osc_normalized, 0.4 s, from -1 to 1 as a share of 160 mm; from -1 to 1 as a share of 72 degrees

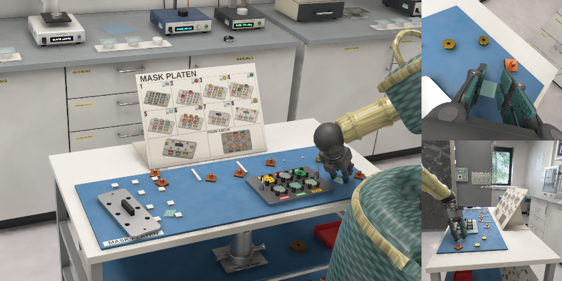R 648 -354 38, 28 -58 -77, -90 -43 0, 29. Camera -551 823 963, 77 -45 -46, -48 -88 6

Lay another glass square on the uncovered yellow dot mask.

[0.010, 0.030, 0.180, 0.000, 0.000, -0.021, 0.63]
